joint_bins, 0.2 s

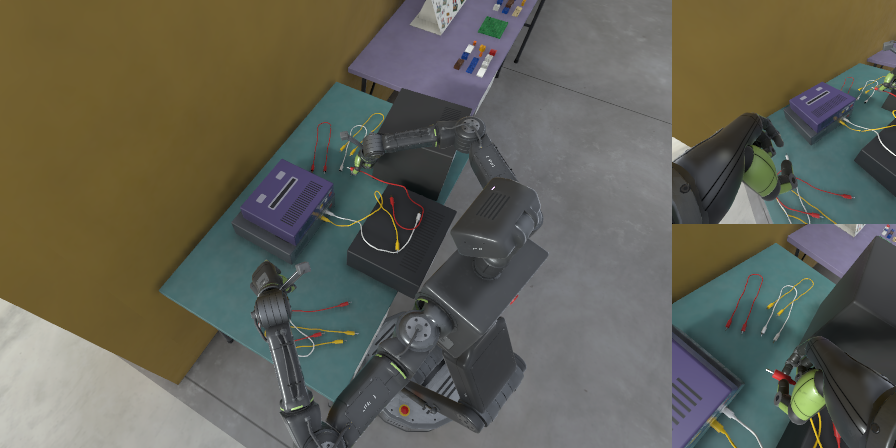R joints 93 32 -103 82 71 -75 124, 604 -172 200, 10 40 -91, 44 -84 -32, 0, tips 17 36 106, 18 57 108, 7 45 63, -10 43 56, -22 42 51. L joints 89 95 -60 120 106 -71 36, 379 335 418, 0 -42 -91, -100 0 -1, 11, tips 18 -28 106, 17 -66 108, 7 -43 74, -10 -40 66, -21 -40 59. Torso joints 453. Base. Camera -13 529 1391, 36 -36 -86, -70 -71 0

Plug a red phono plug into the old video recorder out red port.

125 125 133 135 133 122 147 0 128 128 128 128 128 128 128 128 128 128 128 128 128 128 128 128 128 128 128 128 128 128 30 128 128 128 128 128 128 128 128 128 128 128 128 128 128 128 128 128 128 128
